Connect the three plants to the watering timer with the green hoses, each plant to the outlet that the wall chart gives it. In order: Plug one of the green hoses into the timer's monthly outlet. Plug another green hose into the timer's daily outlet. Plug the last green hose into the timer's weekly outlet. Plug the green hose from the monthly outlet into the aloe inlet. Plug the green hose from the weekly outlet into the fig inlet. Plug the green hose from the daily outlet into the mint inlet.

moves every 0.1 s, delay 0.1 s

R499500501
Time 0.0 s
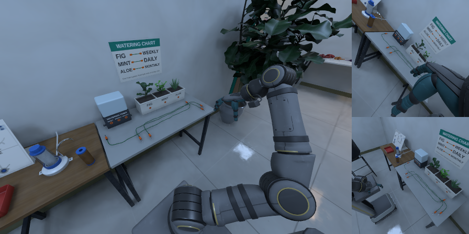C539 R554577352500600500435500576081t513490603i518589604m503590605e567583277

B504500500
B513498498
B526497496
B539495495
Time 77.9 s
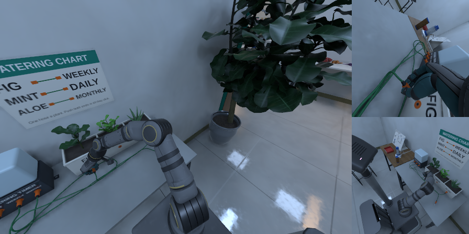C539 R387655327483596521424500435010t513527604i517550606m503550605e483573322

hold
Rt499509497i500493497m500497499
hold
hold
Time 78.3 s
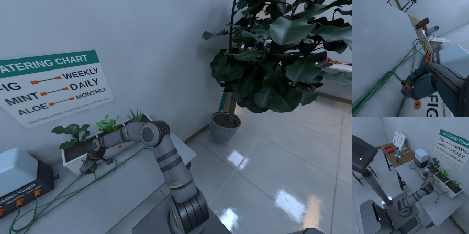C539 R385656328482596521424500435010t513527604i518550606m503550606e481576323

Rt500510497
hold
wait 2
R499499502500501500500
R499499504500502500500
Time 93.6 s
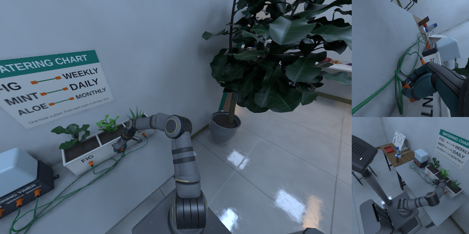C539 R414656360482596521423500436010t513527604i518549605m503550606e501578332

R500500501
R499501502t501516495i499489496m501494497
R498501503t502524491i498485494m501491496
R497500505t502524490
R496499507t503527488i499482492m500490495
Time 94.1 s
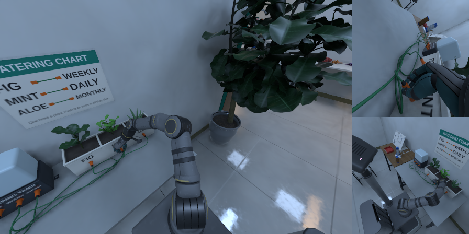C539 R413656361482596522423500436009t513527604i518549605m503549605e501578332

R494499509t503529486i500480491m500489495
R493500510t504532484i501478489m501488494
R492500512
R491500513
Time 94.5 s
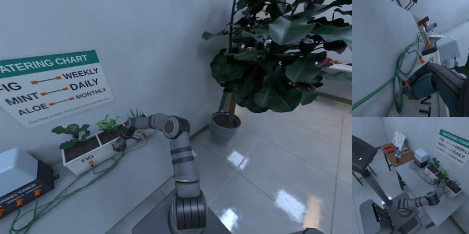C539 R412656362482596521424500436008t514528604i515549605m503549605e499580333

R490500513
R493500510
hold
hold
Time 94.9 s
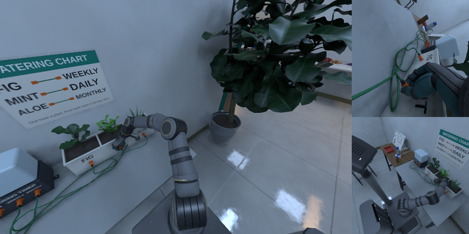C539 R410656365482596521424500436008t516528604i518549605m504549605e497582334

hold
R501501501
R503501498
R504501498
hold
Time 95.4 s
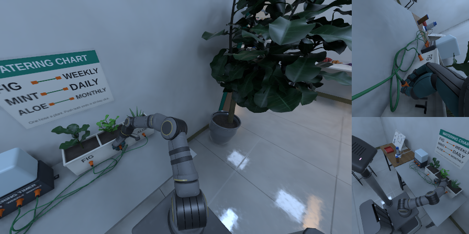C539 R410656365482596522423500436008t515528604i518549605m504549605e498582334

R502500499
hold
hold
hold
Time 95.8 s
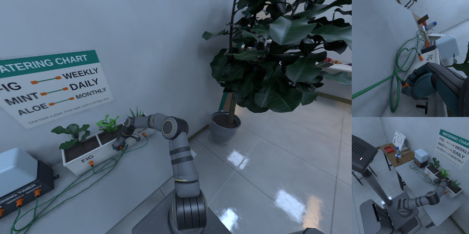C539 R411656364482596522423500436008t514528604i518549605m504549605e498581333

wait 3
R501500500t502521492i499487495m500493497
Rt500504499i500498499m500499499
R500499500t500499500i500501500m500501500
R501497500t500499500i500501500m500501500
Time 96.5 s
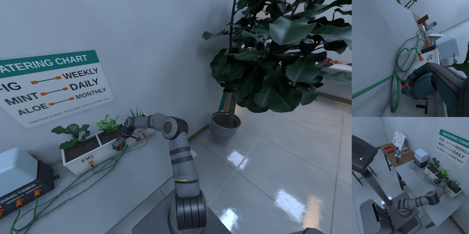C539 R411656364482596522423500436011t514527605i518550606m504550605e498581333

R503491497t500498500i500501500m500502500
R506484494t500498500i500502500m500502500
R511476488500501499500t500493500i500507500m500507500
R517472484499502497500t499489500i500512500m500512500
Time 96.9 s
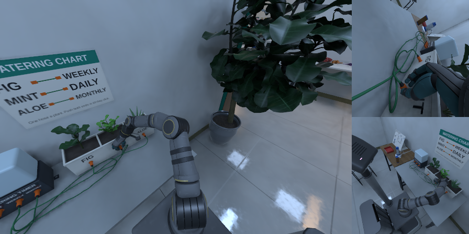C539 R411654364482596522423500436014t514525605i518552606m504552605e499579332

R525469479496509489500t499485500i500516500m500516500
R532469476494517481500t499483500i500517500m500517500
R538472475492527472500t500486500i500514500m500514500
R541476476493533466500
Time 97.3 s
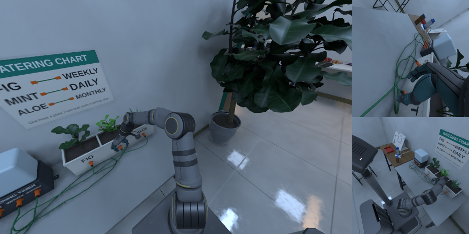C539 R421642356498598519416509446050t513508605i518570606m504570606e502568324

R542480480495537465500
R540482483498536467500
R537485487501533472500
R532488490502528477500
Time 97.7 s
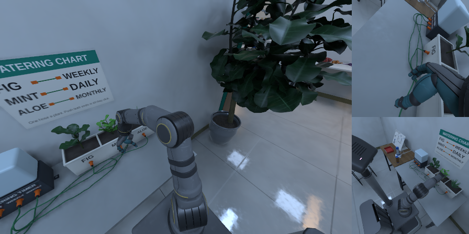C539 R436636349540591505411541482062t513502605i518576606m504576606e498557309

R526491493503522482500
R520493495503516487500
R512495498502510492500
hold
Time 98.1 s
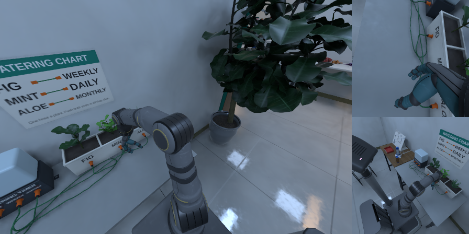C539 R446632346558581496419558505062t513502605i518576606m504576606e497554303

hold
hold
R500500500
hold
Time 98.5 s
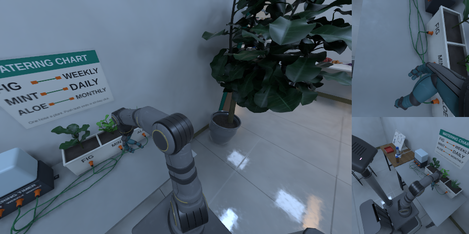C539 R446632346560580494420560508062t513502605i518576606m504576606e497554302

hold
hold
hold
hold
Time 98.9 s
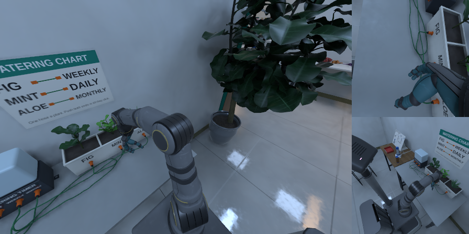C539 R446632345560580494420560508062t513502605i518576606m504576606e497554302

hold
hold
hold
hold
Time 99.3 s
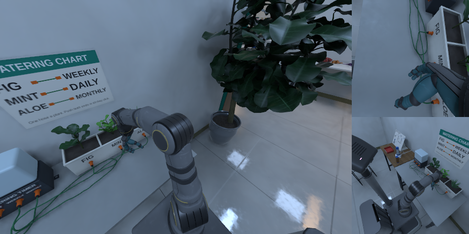C539 R446632345560580494420560508062t513502605i518576606m504576606e497554302

done
